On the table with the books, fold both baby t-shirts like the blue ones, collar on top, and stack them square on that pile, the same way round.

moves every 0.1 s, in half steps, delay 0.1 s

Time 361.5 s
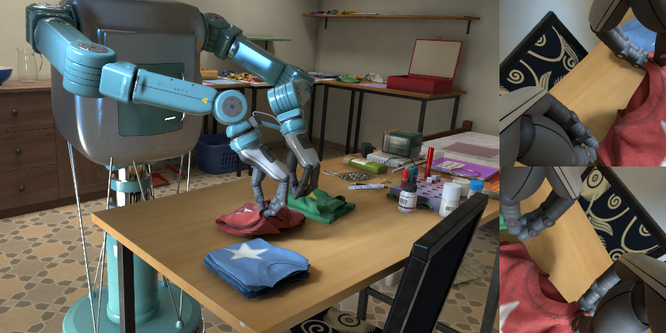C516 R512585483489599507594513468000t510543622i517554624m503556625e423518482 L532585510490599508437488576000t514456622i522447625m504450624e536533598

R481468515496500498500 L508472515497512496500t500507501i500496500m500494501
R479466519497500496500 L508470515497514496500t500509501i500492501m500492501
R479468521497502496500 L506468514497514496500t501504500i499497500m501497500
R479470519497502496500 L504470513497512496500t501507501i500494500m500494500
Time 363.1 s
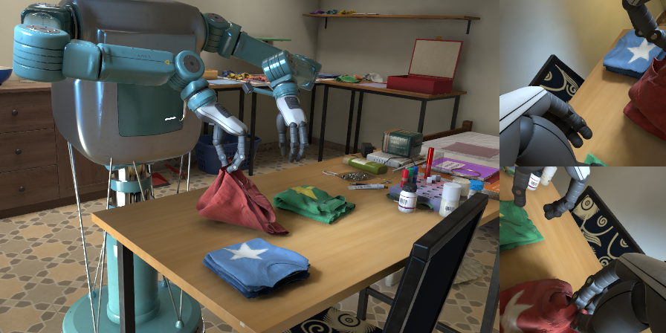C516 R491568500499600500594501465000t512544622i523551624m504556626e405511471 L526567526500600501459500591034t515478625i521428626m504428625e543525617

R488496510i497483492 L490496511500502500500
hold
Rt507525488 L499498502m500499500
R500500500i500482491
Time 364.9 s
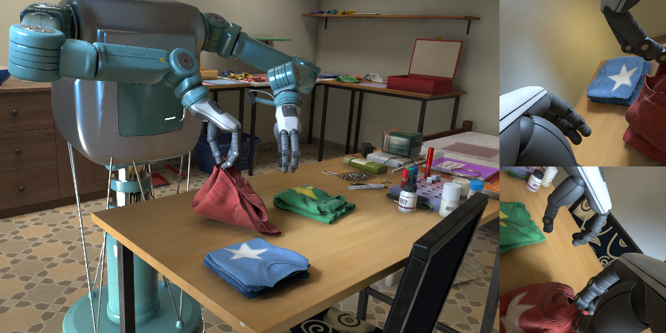C516 R489568502500600500593500464000t511544622i522552625m503556626e404512471 L524571508501599490491510599041t515481625i521425626m504425625e541529607

L486518457494524499500
L484518465496522500500
L481520470497520501500
L479522474500520500500
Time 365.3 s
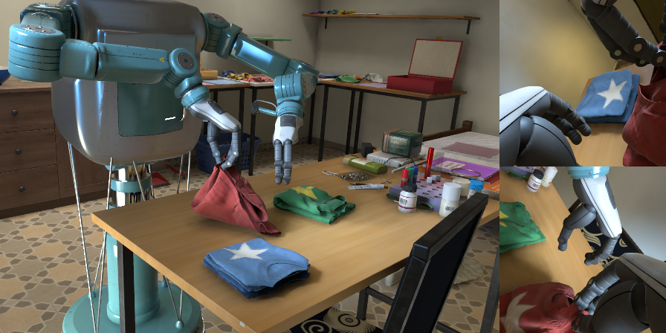C516 R489568502500600500593500464000t511544622i522552625m503556626e404512471 L521575499499599486508514599041t515481625i521425626m504425625e539530600

L478522478500520500500
L478524478500520500500
L479524479500518500500
L482526482500514500500
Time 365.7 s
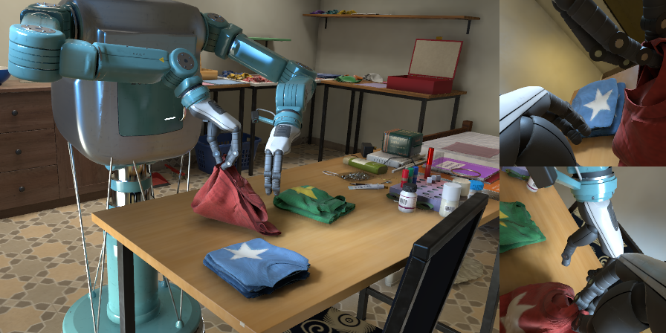C516 R489568502500600500593500464000t511544622i522552625m503556626e404512471 L516580494497599487522514597041t515481625i521425626m504425625e536531594

L487524487500510500500e489504481
L491524491500506500500e491504487
L494524495e493506492
L496526498
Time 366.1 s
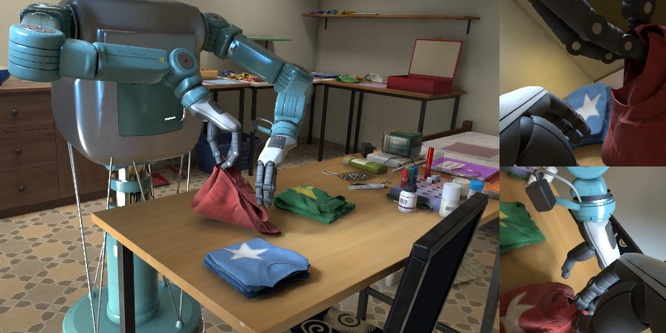C516 R489568502500600500593500464000t511544622i522552625m503556626e404511471 L513585492496599487529514595041t515481625i521425626m504425625e534532591

L497526501
L496524500
L497524501
L498520499
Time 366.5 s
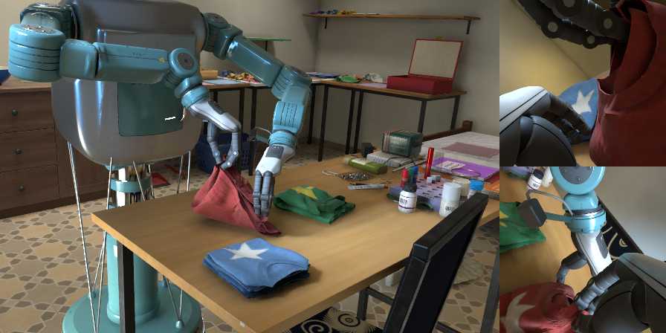C516 R489568502500600500593500464000t511544622i522552625m503556626e404511471 L513591492496599487529514595041t515481625i521425626m504425625e532535591

L500514500
L500508500
hold
hold
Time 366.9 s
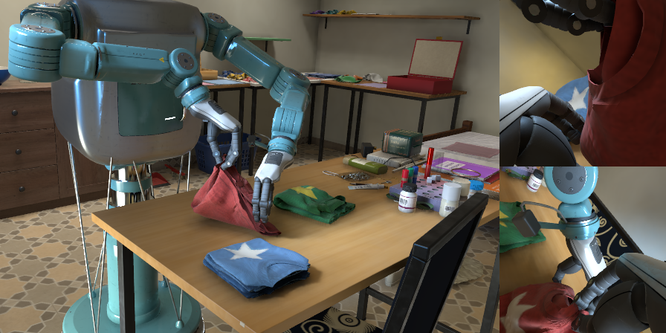C516 R489568502500600500593500464000t511544622i522552625m503556626e404511471 L513593492496599487528514595041t515481625i521425626m504425625e531536590

L500500500
hold
Li500501500m500501500
L497500501
L495500502t500498500i500502500m500502500
L491500504t501496500i500503500m500501500
L489498504t500498500m500501500
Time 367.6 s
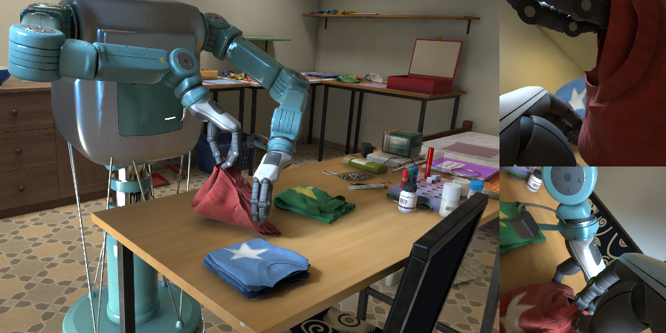C516 R489568502500600500593500464000t511544622i522552625m503556626e404511471 L511593492496599487528514595038t515480625i521427626m504426625e531536591

L489498504t500497500i500503500m500501500
L489498504t501493499i500505499m500503500
Lt500499500i500501500m500502500
Li500499500
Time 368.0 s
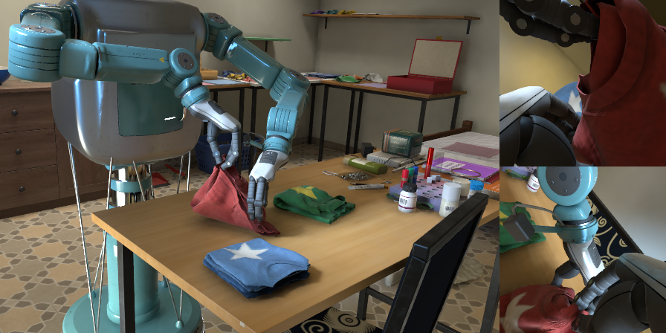C516 R489568502500600500593500464000t511544622i522552625m503556626e404511471 L510593493496599487528514595030t515475624i521431625m504428625e532536591

hold
Lt500499500i500501500
Lt500495499i500505499m500502500
L498500499t500496500i500504500m500504500
Lt500494499i500504499m500502499
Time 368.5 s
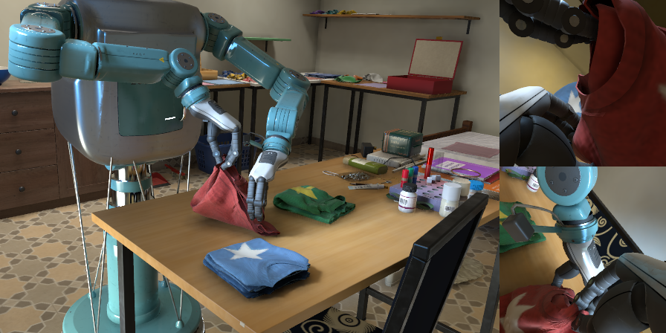C516 R489568502500600500593500464000t511544622i522552625m503556626e404511471 L509593493496599487528514595027t515474624i521433625m504430625e532536591

Lt501485497i500509498m500505499
Lt502479493i500514496m500507498
Lt503476491i499516495m500509497
Lt502484493m500507498
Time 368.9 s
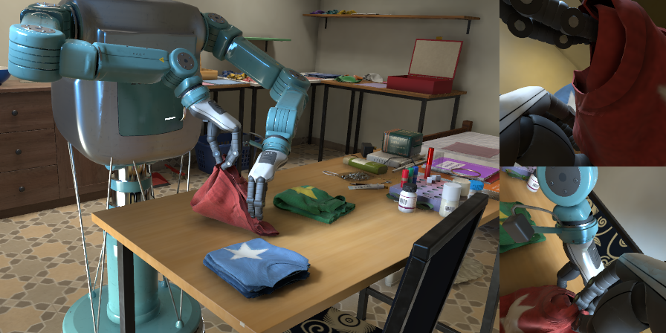C516 R489568502500600500593500464000t511544622i522552625m503556626e404511471 L509593493496599487528514595002t516457620i521443623m504438623e532536591

Lt502485494i499511496m500506499
L499500502t502485493i500513495m500504499
Lt502484493i500514495m501504499
Lt503483492i500516494m501504499
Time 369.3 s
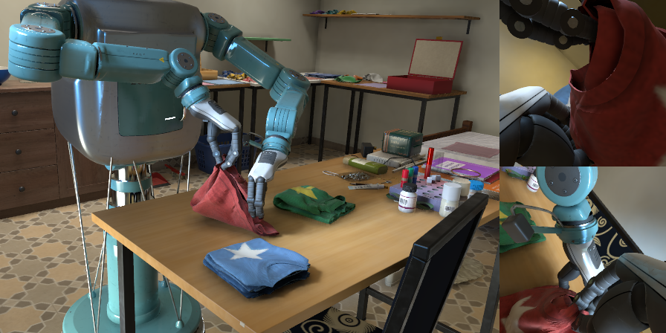C516 R489568502500600500593500464000t511544622i522552625m503556626e404511471 L509593493496599487528514595000t516455620i521442623m504443622e532536591

hold
Lt503482492i499517494m500504499
Lm500504499
Li499517493m500505499
Lt503480490i499518492m500505498
Li499519492m500506498
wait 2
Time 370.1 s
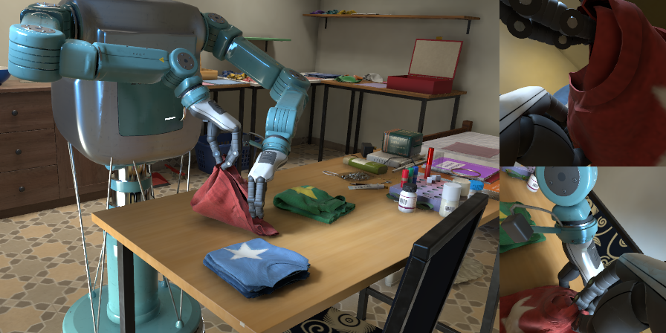C516 R489568502500600500593500464000t511544622i522552625m503556626e404511471 L509593493496599487528514595000t515456621i521443625m504445623e532536591

Lt503479490
hold
Lt503478490
Li498519492m500506498
R499500497 L502500501i498520491m500506497
R498502495500498500500 L503496504500498500500t504478489
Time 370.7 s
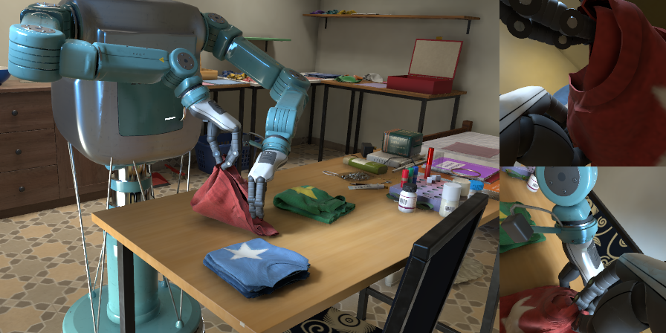C516 R489568502500600500593500464000t511544622i522552625m503556626e404511471 L509593493496599487528514595000t514455622i517443625m504446623e532536591

R496506489 L506492510500496500500m501506497
R495510484501496498500 L511486514500492500500t503478489i492516493m501507497
R495512479501494498500 L513482520500488500500i491514494
R495516475498494499500 L515478523502486501500i494516493
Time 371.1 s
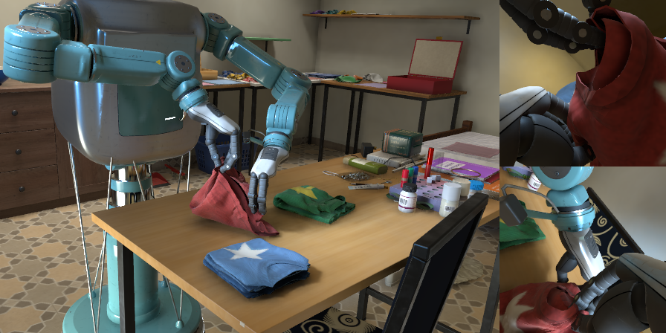C516 R488569499500600500594500467000t511544622i522552625m503556626e401512470 L511590496497599486523514596000t511455621i519446625m504445624e534536595

R496518473498494499500 L516476526502484501500t507478489i500519491
R496520471499492497500e482500496 L513474527502482501500t507477489m500509496
R498520472501492498500 L510474525503482499500
R503518477501494498500 L504476520503484499500
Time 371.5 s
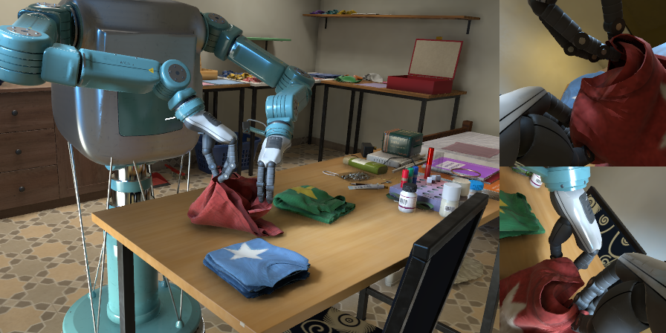C516 R487573493501600500596499472000t511544622i522552625m503556626e398513469 L514585501499599488511513599000t513455622i524448624m503444625e536535601

R505520480500494500500 L499476515502484501500m501510495
R511522483498494499500 L494478513502484501500t506476488
R515524483499494497500 L489478513501484498500
R518526482499492497500 L484476514501482498500
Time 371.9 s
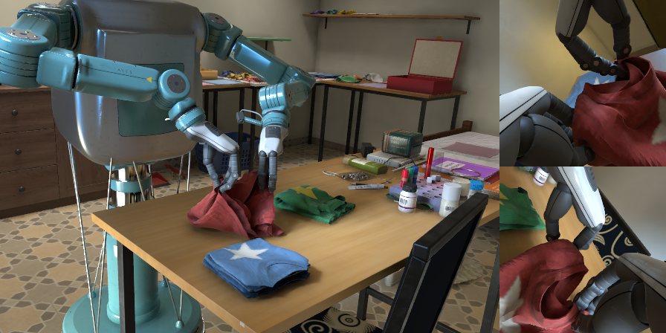C516 R489578489502600499597498476000t511544622i522552625m503556626e398515470 L513580504500599488499512599000t513455622i524448624m504444625e537535603

R519528480499492497500 L482474518502480501500
R521528479499492497500 L481476520504480502500
R521528481499494497500 L481478520504482500500
R519524485499494497500 L480480517503484499500
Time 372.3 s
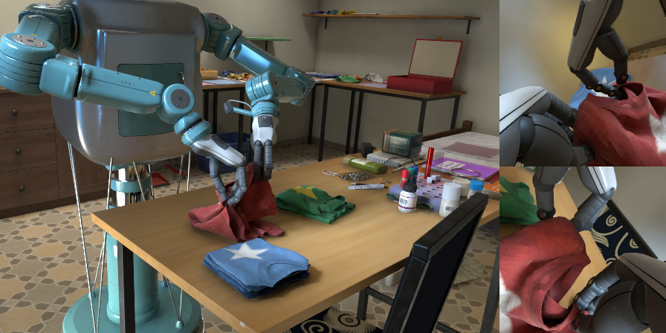C516 R494584485504600499598496482000t511544622i522551625m503556626e400517471 L509575508501600490485510598000t513455622i524448624m504444625e537536603

R515520487 L484484514502486501500e500496496
R512514490501496498500 L488488510502490501500
R508510493 L495492506
L496498503500498500500
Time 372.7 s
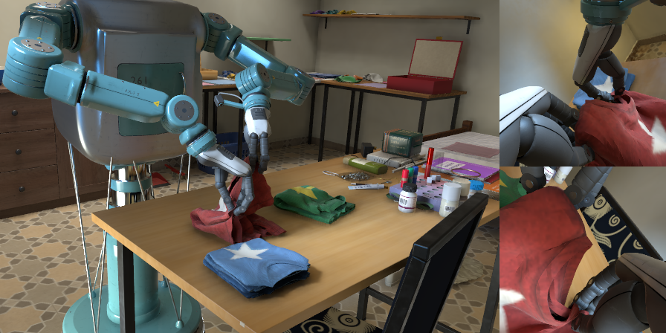C516 R496587483505600500599495485000t511544622i522551625m503556626e402519472 L507572511502600491478509597000t513454622i524448624m504444625e536535602

hold
hold
hold
hold
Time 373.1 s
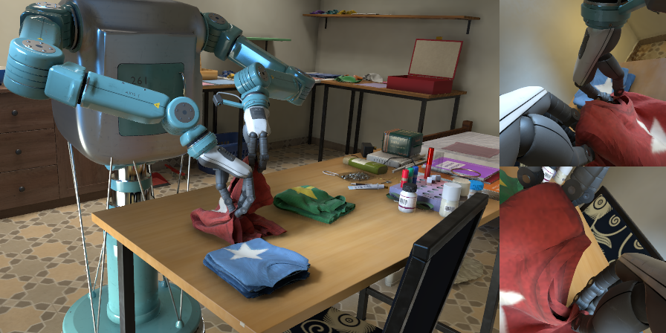C516 R496587483505600500599495484000t511544622i522552625m503556626e402519472 L507572511502600491477509597000t513454622i524448624m504444625e536535602

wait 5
Rt507519492i498487494m501490495
Rt505505498i499497498m501495497
Rt505495502i499504501m501500499
Rt505492502i500505501m501501499
Rt505492502i500505501
Ri500504500
R498500499t500496500i500504500m500503500
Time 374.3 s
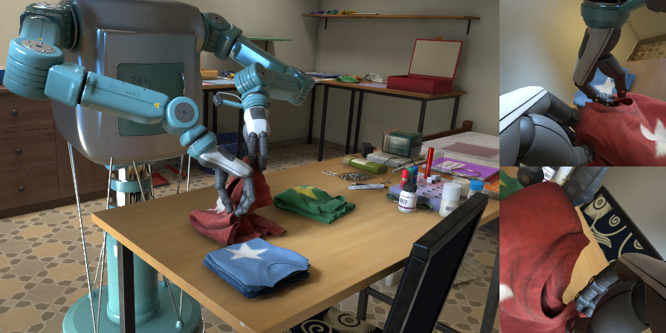C516 R496587483505600500599495484007t516536625i521557626m504557625e402519472 L507572511502600491477509597000t513454622i524448624m504444625e536535602

Rt499498500i500502500
hold
Rt500499500i500501500m500502500
Rt500497500i500503500m500503500
Rm500503500
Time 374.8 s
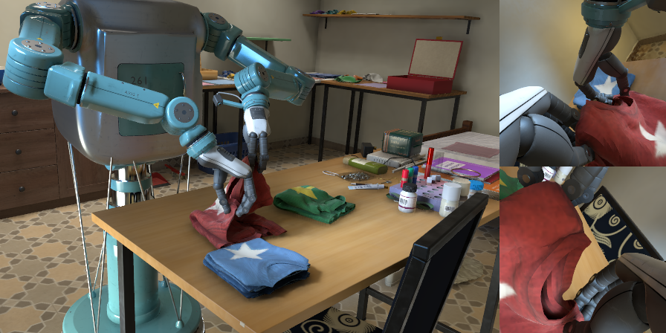C516 R496587482505600500599495484014t515533625i521561626m504561625e402519472 L507572511502600491477509597000t513454622i524448624m504444625e536535602

hold
Ri500501500
Rt500496500i500504500m500504500
R498498499
Rt500497500
hold
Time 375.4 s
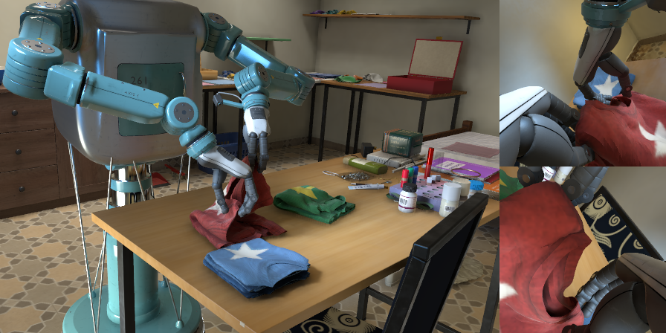C516 R496587482505600500599495484023t515528625i521565626m504566625e402519472 L507572511502600491477509597000t513454622i524448624m504444625e536535602

hold
Rt500499500i500501500m500501500
Rt500497500i500503500m500503500
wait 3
R498496499500498500500t500497500i500503500m500503500
R496494496t500498500i500501500m500501500
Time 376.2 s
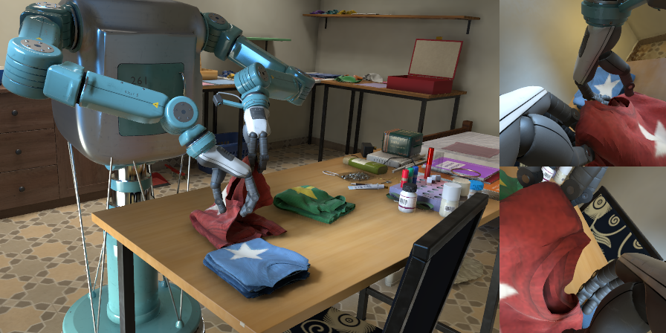C516 R496587482505600500599495485031t515524625i521570626m504570625e402518472 L507572511502600491477509597000t513454622i524448624m504444625e536535602

R492488494500496500500t500494500i500506500m500505500
R490484493500492500500t500499500i500501500m500501500
R491482496500490500500t501494500i500506500m500506500
R491482496500492500500t501499500i500501500m500501500
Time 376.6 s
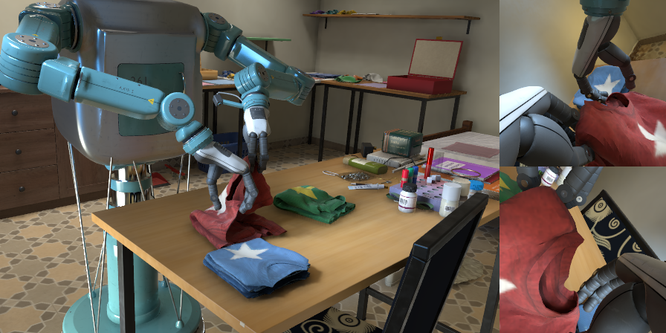C516 R494584481505600500599495490039t515520625i521574626m504574625e400516470 L507572511502600491477509597000t513454622i524448624m504444625e536535602

R491486496500494500500t500494500i500505500m500505500
R494490495500496500500e496484496
Rt500496500
hold
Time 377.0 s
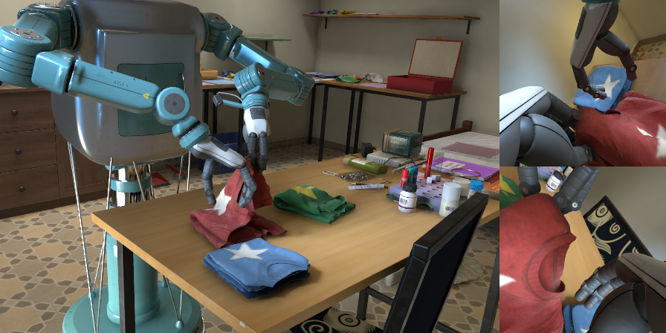C516 R493582480505600500600495493048t515515625i521578626m504578626e398514470 L507573511502600491477509597000t513454622i524448624m504444625e536535602

Rm500501500
hold
hold
hold
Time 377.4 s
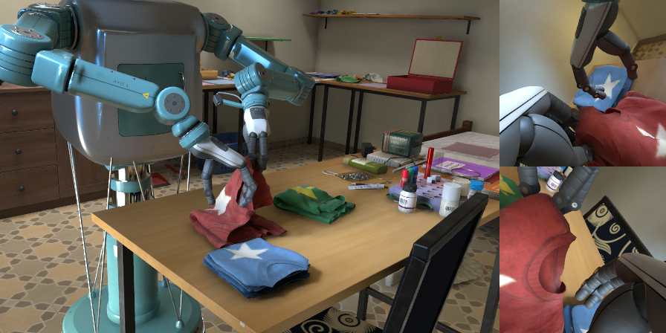C516 R493582480505600500600495493050t515514625i521579626m504579626e398513470 L507572511502600491477509597000t513454622i524448624m504444625e536535602

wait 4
R498500499500498500500 L500496500
R499500497 L498490499
R498500495 L496484498500498500500
R497500492500498500500 L496480498
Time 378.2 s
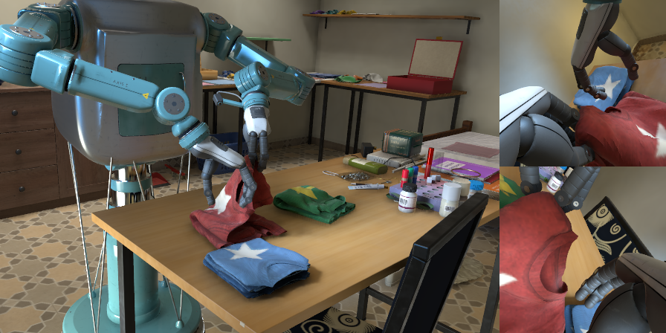C516 R493582480505600500600495494050t515514625i521579626m504579626e398513469 L507571511502600491477509597000t513454622i524448624m504444625e537535602

R496502491500496500500 L494474499500496500500
R496502489 L494470499
R496502489500498500500 L494470499500496500500
R496502491500496500500 L495472497
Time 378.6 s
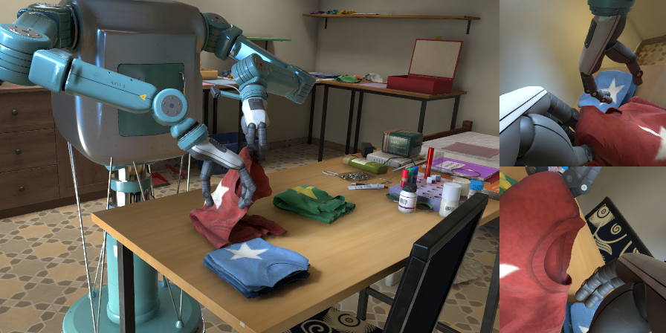C516 R492582478505600500600495496050t515514625i521579626m504579626e397512469 L506566510502600491475509596000t513454622i524448624m504444625e537533599

R496502491 L495474497500498500500
R497500492500498500500 L494476499500496500500
R498500495500498500500 L496482500
L498488499
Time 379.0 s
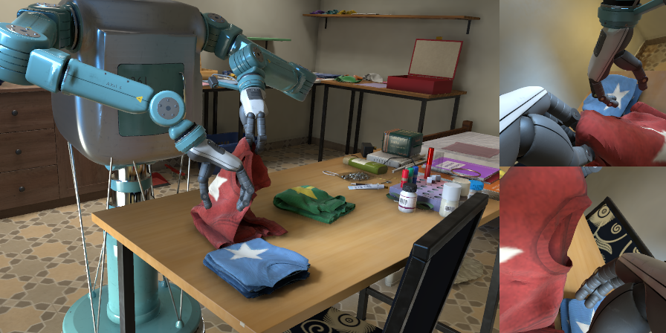C516 R491582476505600500600495498050t515514625i521579626m504579626e397512469 L504560510502600491472509596000t513454622i524448624m504444625e537531597

hold
R500500500
hold
hold
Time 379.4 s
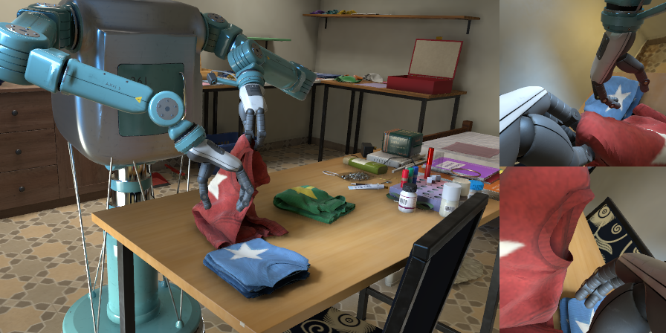C516 R491582476505600500600495498050t515514625i521579626m504579626e397512469 L504559510502600491472509596000t513454622i524448624m504444625e537531597

hold
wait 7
R502504501
R503506499500498500500
R504512500
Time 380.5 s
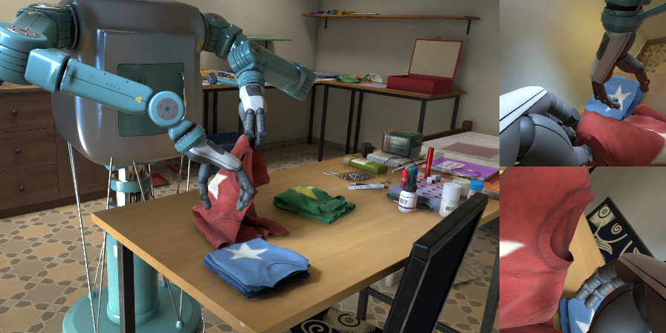C516 R491583476505600500600495498050t515514625i521579626m504579626e397512469 L504559510502600491472509596000t513454622i524448624m504444625e537531597

R506516501500496500500
R507518499
R509520500500496500500
R511522501500494500500
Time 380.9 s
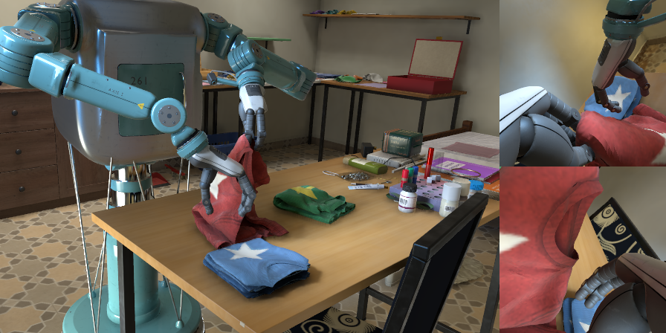C516 R493586476505600500600495501050t515514625i521579626m504579626e399515470 L504559510502600491472509596000t513454622i524448624m504444625e537531597

R510524503500494500500
R508522502498496499500
R508520506500496500500
R506518510500496500500
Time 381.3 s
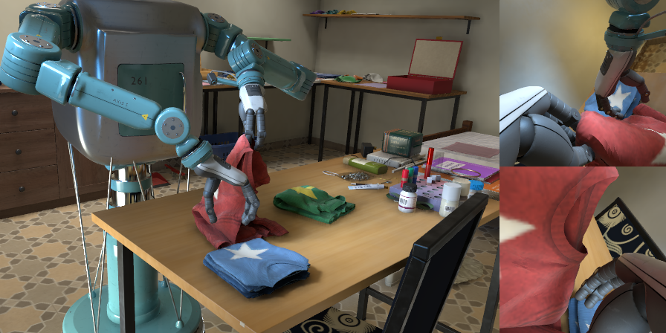C516 R495591477505600500600495505050t515514625i521579626m504579626e402518471 L504559510502600491472509596000t513454622i524448624m504444625e537531597

R505516512500496500500
R505516516500496500500
R504516520500496500500
R503512517
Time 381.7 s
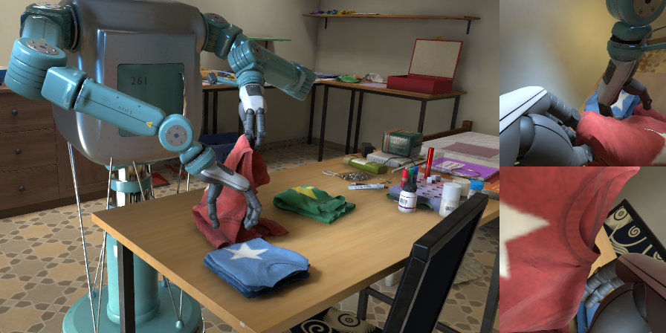C516 R496594480505600501600495508050t515514625i521579626m504579626e404520473 L504559510502600491472509596000t513454622i524448624m504444625e537531597

R501508512500498500500
R501504507
hold
hold
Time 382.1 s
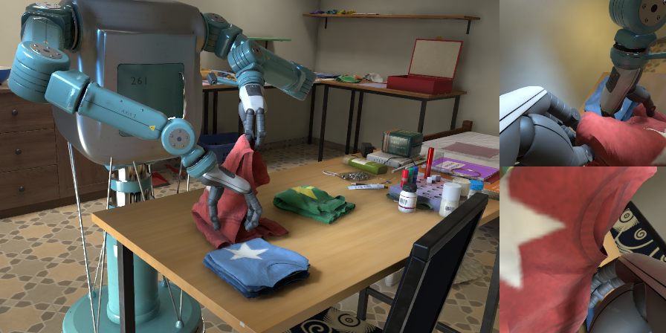C516 R496596482505600501599495509050t515514625i521579626m504579626e404520473 L504559510502600491472509596000t513454622i524448624m504444625e537531597

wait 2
R500498500t500501500m500499500
R499496502500498500500t500503500i500497500m500497500
R498494504499496502500t500504500m500499500e504488497
R498494504499496502500t501510499i500493499m500497499
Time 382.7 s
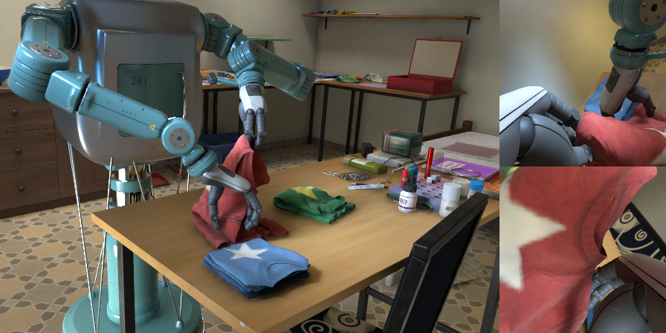C516 R496595482504600500599496510046t515516625i521577626m504578626e404519473 L504559510502600491472509596000t513454622i524448624m504444625e537531597

R499494506499496502500t500504500i500497500m500496500
R500494504t500507499i500494499m500496499
R499496502t499499500i499500500m500499500
Ri500501500m500499500
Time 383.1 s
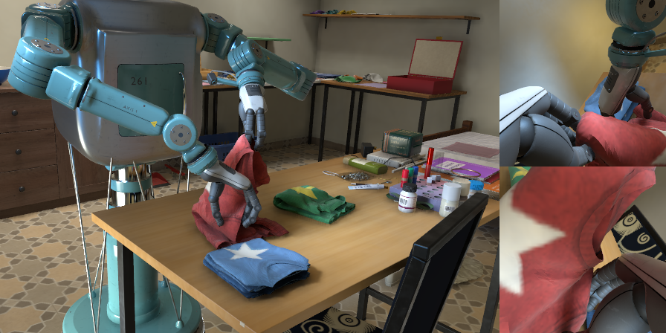C516 R496594483504600500599496512035t515523624i521572625m504574625e405518472 L504559510502600491472509596000t513454622i524448624m504444625e537531597

hold
Rt500501500i500499500m500498500
Rt500502500m500499500
R499500502t501508499i500495500m500498500
Rt500501500i500499500m500500501
Rt500506499i500496499m500497499
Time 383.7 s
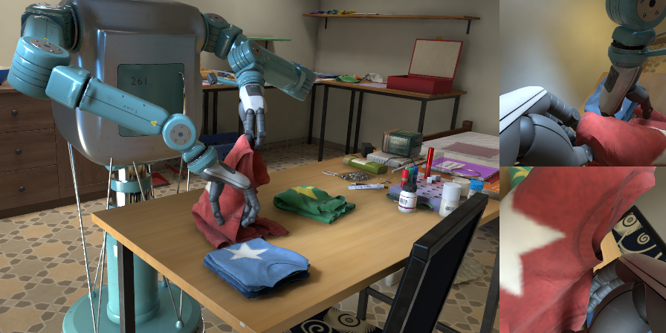C516 R496594483504600500599496512028t515527624i521569625m504571625e405518472 L504559510502600491472509596000t513454622i524448624m504444625e537531597

Rt499497501i500501500m500499500
R502500501t500498501
Rt500503500i500498500m500499500
R501498503t500501500i500499500m500498500
Rt500504499i500499500m500499500
Rt501510497i500494499m500496499
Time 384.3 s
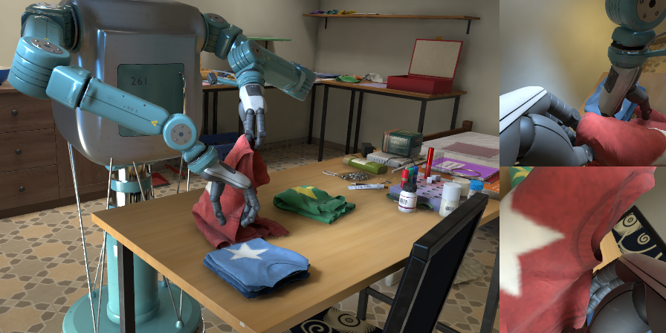C516 R496594483504600500599496512028t515527624i521568625m504570625e405518472 L504559510502600491472509596000t513454622i524448624m504444625e537531597

Rt500502500i500497500m500496500
Rm500496500
Rt500504500i500497500m500498500
Rt500498501i500500501m500499501
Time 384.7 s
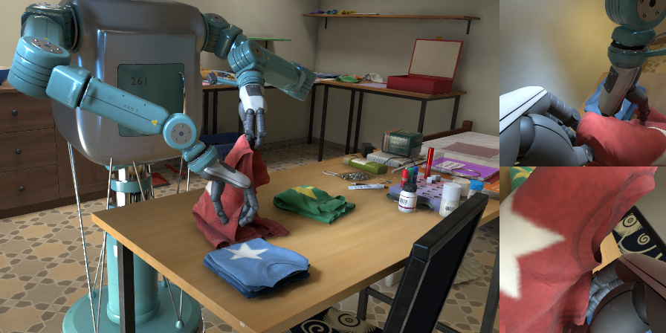C516 R496594483504600500599496512021t515530624i521565625m504566625e405518472 L504559510502600491472509596000t513454622i524448624m504444625e537531597

Rt500504499i500497500m500498500
Rt501510497i500493498m500495499
R501500503t500499501i500499500m500499500
Rt500503499i500497499m500498499
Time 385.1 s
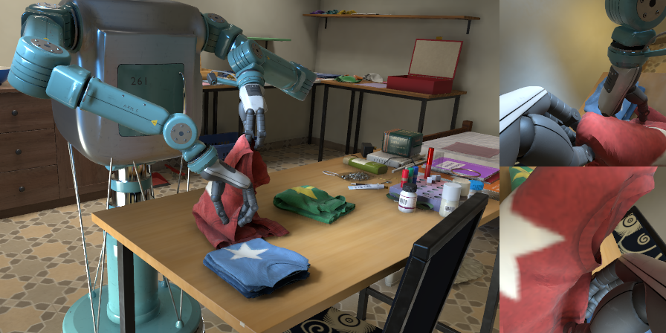C516 R496594483504600500599496512009t516537622i521560624m504562625e405518472 L504559510502600491472509596000t513454622i524448624m504444625e537531597

Rt500508498i500494499m500497499
Rt501511497i500492498m500496499
Rt502516494i499489496m500494498
Rt502516493i499489495m500494498
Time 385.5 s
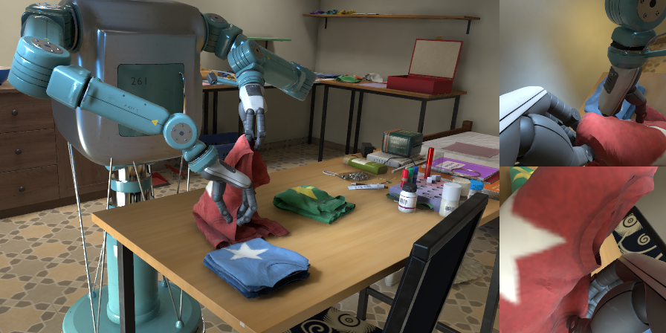C516 R496594484504600500599496512001t516542622i521556624m504559624e405518472 L504559510502600491472509596000t513454622i524448624m504444625e537531597

Rt502519491i499486494m500493498
R499498502t502520491i499485494m500494498
R501498503t503521490
Rt503521490i499483493m500495498
